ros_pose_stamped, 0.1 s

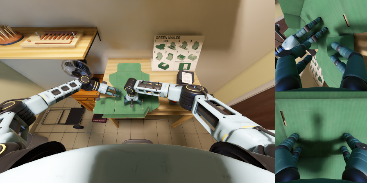R 427 38 875, 0 0 -100, -1 100 0, 100, tips 19 -59 131, 19 58 131, -19 58 131, -19 -59 131. L 469 150 948, 2 -82 -57, 57 48 -67, 45, tips 19 31 131, 19 -30 131, -19 -30 131, -19 31 131. Base. Head 0 58. Camera 120 1 1523, 53 0 -85, 0 -100 0
right_pose: {position: {x: 0.4274, y: 0.0377, z: 0.8753}, orientation: {x: -0.007, y: 1.000, z: 0.001, w: 0.000}}
right_gripper: {position: 0.1001}
right_thumb: {thumb_x: 0.0185, thumb_y: -0.0587, thumb_z: 0.1311}
right_index: {index_x: 0.0186, index_y: 0.0576, index_z: 0.1310}
right_middle: {middle_x: -0.0186, middle_y: 0.0577, middle_z: 0.1310}
right_ring: {ring_x: -0.0186, ring_y: -0.0586, ring_z: 0.1306}
left_pose: {position: {x: 0.4688, y: 0.1497, z: 0.9483}, orientation: {x: 0.260, y: 0.848, z: -0.439, w: 0.143}}
left_gripper: {position: 0.0447}
left_thumb: {thumb_x: 0.0186, thumb_y: 0.0308, thumb_z: 0.1309}
left_index: {index_x: 0.0186, index_y: -0.0301, index_z: 0.1308}
left_middle: {middle_x: -0.0186, middle_y: -0.0302, middle_z: 0.1308}
left_ring: {ring_x: -0.0186, ring_y: 0.0315, ring_z: 0.1310}
base: {forward: 0.0000, left: 0.0000, turn_left: 0.000}
head: {pan: 0.001, tilt: 1.011}

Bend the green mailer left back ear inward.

right_pose: {position: {x: 0.4264, y: 0.0364, z: 0.8656}, orientation: {x: -0.008, y: 1.000, z: -0.001, w: 0.001}}
right_gripper: {position: 0.0992}
right_thumb: {thumb_x: 0.0187, thumb_y: -0.0578, thumb_z: 0.1308}
right_index: {index_x: 0.0186, index_y: 0.0586, index_z: 0.1310}
right_middle: {middle_x: -0.0186, middle_y: 0.0587, middle_z: 0.1310}
right_ring: {ring_x: -0.0186, ring_y: -0.0571, ring_z: 0.1307}
left_pose: {position: {x: 0.4529, y: 0.1892, z: 0.9676}, orientation: {x: 0.252, y: 0.851, z: -0.441, w: 0.137}}
left_gripper: {position: 0.0445}
left_thumb: {thumb_x: 0.0186, thumb_y: 0.0305, thumb_z: 0.1309}
left_index: {index_x: 0.0186, index_y: -0.0305, index_z: 0.1308}
left_middle: {middle_x: -0.0186, middle_y: -0.0305, middle_z: 0.1309}
left_ring: {ring_x: -0.0186, ring_y: 0.0285, ring_z: 0.1312}
base: {forward: 0.0001, left: -0.0001, turn_left: 0.000}
